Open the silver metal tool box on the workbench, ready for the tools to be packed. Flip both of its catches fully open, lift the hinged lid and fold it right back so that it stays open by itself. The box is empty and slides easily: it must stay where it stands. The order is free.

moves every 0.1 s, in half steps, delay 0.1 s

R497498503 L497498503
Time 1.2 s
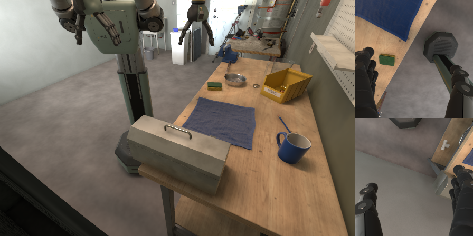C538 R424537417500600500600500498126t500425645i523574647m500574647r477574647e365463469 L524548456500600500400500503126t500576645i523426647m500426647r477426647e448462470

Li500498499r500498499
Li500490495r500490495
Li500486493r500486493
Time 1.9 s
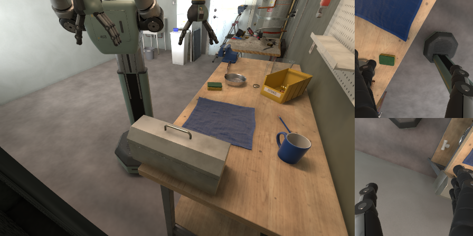C538 R424537417500600500600500498126t500425645i523574647m500574647r477574647e366463469 L524548456500600500400500503126t500576645i523403634m500426647r477403634e448462470

hold
hold
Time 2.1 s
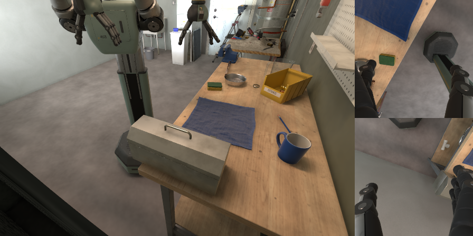C538 R424537417500600500600500498126t500425645i523574647m500574647r477574647e366463469 L524548456500600500400500503126t500576645i523398630m500426647r477398630e448462470

L498500491497496500500t500496500m500504500
L499504474496492501500t500493500m500508500
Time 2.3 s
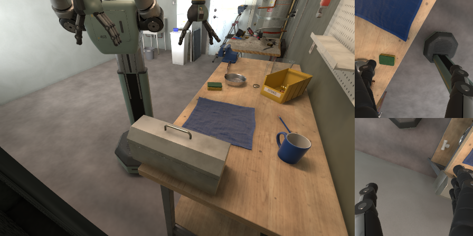C538 R424536417500600500600500498126t500425645i523574647m500574647r477574647e365463469 L524548455500600500400500501126t500575645i523398630m500427647r477398630e448462470

L501508449493486501500t500490500m500510500
L502512421489478499500t500489500m500510500
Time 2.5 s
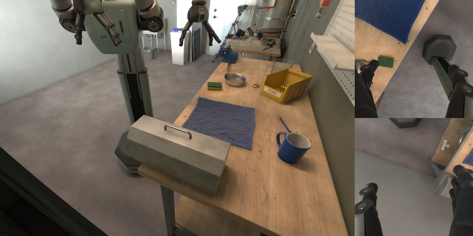C538 R424536417500600500600500498126t500425645i523574647m500574647r477574647e365463469 L524549449499600497400499496117t500569645i523398630m500434647r477398630e450462469

L502518400486472502500t500491500m500510500e528502486
L500520385483468502500t500492500m500504500e533504487
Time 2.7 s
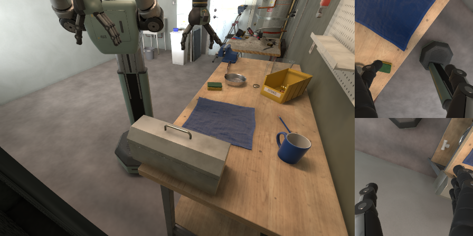C538 R424537417500600500600500498126t500425645i523574647m500574647r477574647e365463469 L524551438499600492401498486105t500563646i523398630m500440647r477398630e453462468

L502520378480466502500t500494500m500504500e531510481
L502522378480466502500t500497500m500501500e530516474
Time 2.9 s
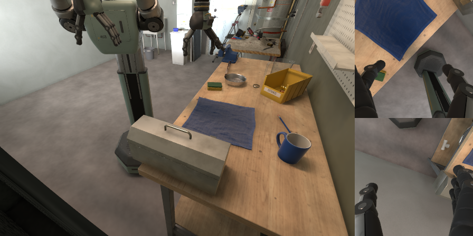C538 R424537417500600500600500498126t500425645i523574647m500574647r477574647e365463469 L525554425500599486404496474100t500559646i523398630m500442647r477398630e456463466

L502520378480466502500t500496501i500501501m500516501r500501501e530518471
L502520378482466500500t500503499i500499499m500501500r500499499e526522469
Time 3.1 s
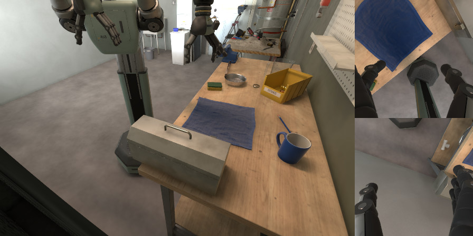C538 R424536417500600500600500498126t500425645i523574647m500574647r477574647e365463469 L525556411501598479408493462095t500558646i523398630m500445647r477398630e459465463

L501522377482464500500t500500499m500501499e526528466
L501522377480466502500t500499499i500499499m500500499r500499499e525532465
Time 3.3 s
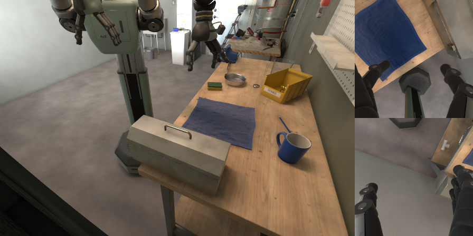C538 R424537417500600500600500498126t500425645i523574647m500574647r477574647e365463469 L526559397504596474414490451094t500559646i523398630m500447647r477398630e462468459

L503522375480466502500t500487501i500501501m500521499r500501501e526538463
L502520378480466502500t500498500i500499499m500498500r500499499
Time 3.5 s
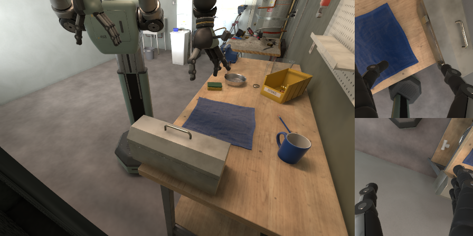C538 R424537417500600500600500498126t500425645i523574647m500574647r477574647e365463469 L526561383506595468421485441086t500556645i523399630m500453647r477399631e465472455

L501520380480464502500e513558451
L501520377479464500500e508574442
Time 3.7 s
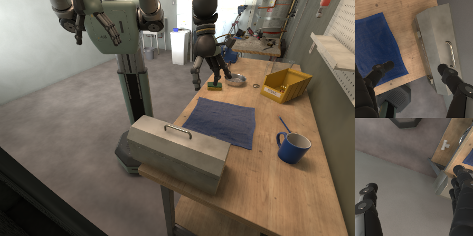C538 R424536417500600500600500498126t500425645i523574647m500574647r477574647e365463469 L527564369510592463430480432085t500554646i523399631m500451647r477399631e467477451

L500530378480466499500t500502499i500498498r500498498e511582445
L501540382482466500500e518592447
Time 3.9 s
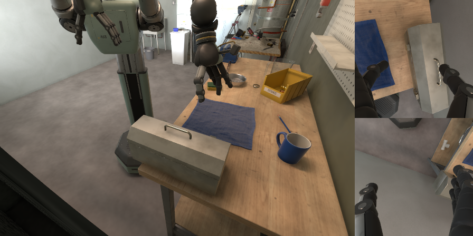C538 R424537417500600500600500498126t500425645i523574647m500574647r477574647e365463469 L527567356515590458439475425091t500555645i523399631m500446647r477399631e468486445

L500558406482468500500e510594451
L501578438484472500500e498590462
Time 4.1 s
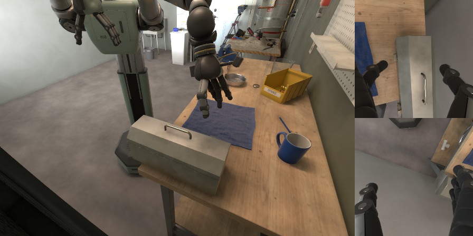C538 R424537417500600500600500498126t500425645i523574647m500574647r477574647e365463469 L527574344519587455449470419092t500556645i523399631m500446647r477399631e470495440

L499574469487480501500e491576471
L498558491492488499500
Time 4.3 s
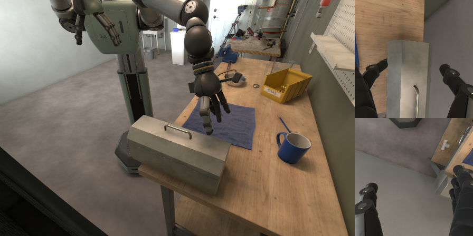C538 R424537417500600500600500498126t500425645i523574647m500574647r477574647e365463469 L527583340522586453456466417092t500556645i523399631m500446647r477399631e468504437

L498530501
hold
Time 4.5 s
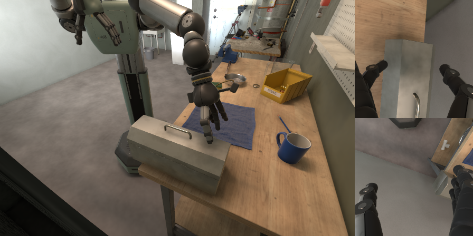C538 R424536417500600500600500498126t500425645i523574647m500574647r477574647e365463469 L527587340524585453458465416092t500556645i523399631m500446647r477399631e467506436

L498498504499500498500
hold
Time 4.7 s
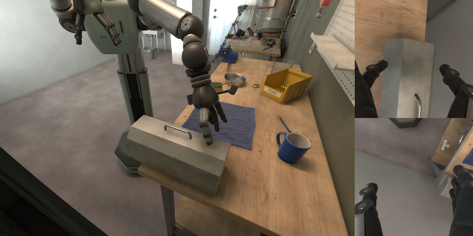C538 R424536417500600500600500498126t500425645i523574647m500574647r477574647e365463469 L527587340524585452458465416092t500556645i523399631m500446647r477399631e467506436

hold
L494506508500502500500
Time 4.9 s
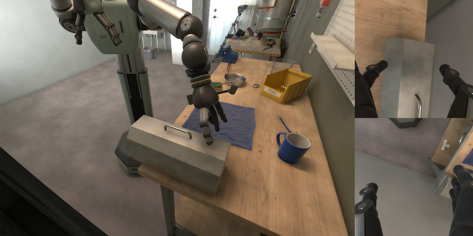C538 R424536417500600500600500498126t500425645i523574647m500574647r477574647e365463469 L527587340524584452458465416092t500556645i523399631m500446647r477399631e467506436

L490520516500504500500
L489532518
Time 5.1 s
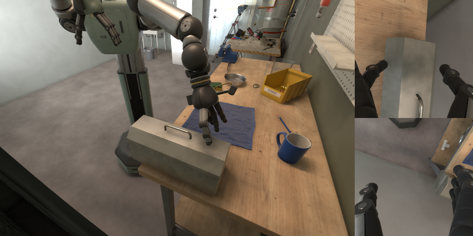C538 R424537417500600500600500498126t500425645i523574647m500574647r477574647e365463469 L526589341523585452457465417092t500556645i523399631m500446647r477399631e465507436

L492538515502502499500
L494540508
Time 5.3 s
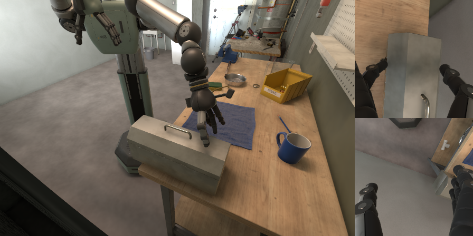C538 R424536417500600500600500498126t500425645i523574647m500574647r477574647e365463469 L526594342523585452456465417092t500556645i523399631m500446647r477399631e464509435

L497534505
L497530503
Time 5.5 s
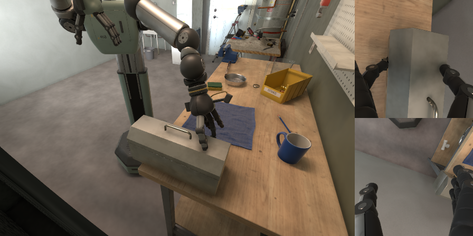C538 R424536417500600500600500498126t500425645i523574647m500574647r477574647e365463469 L526596343524585452456466417090t500556645i523399631m500448646r477399631e464510435

L497540503
L496542501
